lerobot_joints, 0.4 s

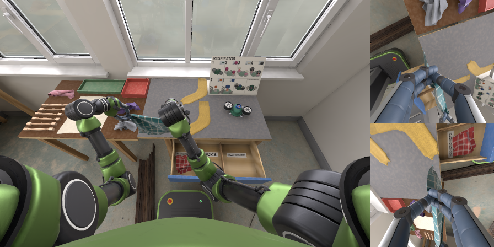R joints -42 16 120 -28 -88 -142, 507 86 1024, 24 19 -95, -97 8 -23, 0, tips 0 -4 146, 12 2 147, -12 3 148. L joints 27 11 127 45 -95 154, 518 311 1025, 22 -24 -95, 88 -37 29, 0, tips 0 2 144, 12 2 146, -12 -1 147. Torso joints 609. Base. Head 0 57. Camera 103 2 1601, 54 0 -84, 0 -100 0
{"right_j1.pos": -41.7, "right_j2.pos": 16.3, "right_j3.pos": 119.9, "right_j4.pos": -27.9, "right_j5.pos": -87.6, "right_j6.pos": -142.4, "right_grip.pos": 0, "right_thumb_x.pos": 0.0, "right_thumb_y.pos": -4.3, "right_thumb_z.pos": 145.7, "right_index_x.pos": 11.5, "right_index_y.pos": 1.9, "right_index_z.pos": 147.0, "right_middle_x.pos": -11.5, "right_middle_y.pos": 3.3, "right_middle_z.pos": 147.7, "left_j1.pos": 27.4, "left_j2.pos": 10.7, "left_j3.pos": 126.9, "left_j4.pos": 45.3, "left_j5.pos": -94.9, "left_j6.pos": 154.2, "left_grip.pos": 0, "left_thumb_x.pos": 0.0, "left_thumb_y.pos": 2.1, "left_thumb_z.pos": 143.7, "left_index_x.pos": 11.5, "left_index_y.pos": 1.9, "left_index_z.pos": 145.7, "left_middle_x.pos": -11.5, "left_middle_y.pos": -0.9, "left_middle_z.pos": 146.7, "t1.pos": 608.6, "forward.pos": 0.0, "left.pos": 0.0, "turn_left.pos": 0.0, "pan.pos": 0.1, "tilt.pos": 57.2}

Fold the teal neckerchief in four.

{"right_j1.pos": -41.8, "right_j2.pos": 11.7, "right_j3.pos": 121.0, "right_j4.pos": -24.3, "right_j5.pos": -84.1, "right_j6.pos": -143.1, "right_grip.pos": 0, "right_thumb_x.pos": 0.0, "right_thumb_y.pos": 22.5, "right_thumb_z.pos": 128.8, "right_index_x.pos": 11.5, "right_index_y.pos": -19.6, "right_index_z.pos": 134.9, "right_middle_x.pos": -11.5, "right_middle_y.pos": -20.0, "right_middle_z.pos": 134.5, "left_j1.pos": 28.0, "left_j2.pos": 6.6, "left_j3.pos": 127.4, "left_j4.pos": 44.5, "left_j5.pos": -94.2, "left_j6.pos": 151.4, "left_grip.pos": 0, "left_thumb_x.pos": 0.0, "left_thumb_y.pos": -20.2, "left_thumb_z.pos": 129.6, "left_index_x.pos": 11.5, "left_index_y.pos": 20.2, "left_index_z.pos": 134.7, "left_middle_x.pos": -11.5, "left_middle_y.pos": 19.9, "left_middle_z.pos": 134.1, "t1.pos": 608.6, "forward.pos": 0.0, "left.pos": 0.2, "turn_left.pos": 0.0, "pan.pos": 0.1, "tilt.pos": 57.2}
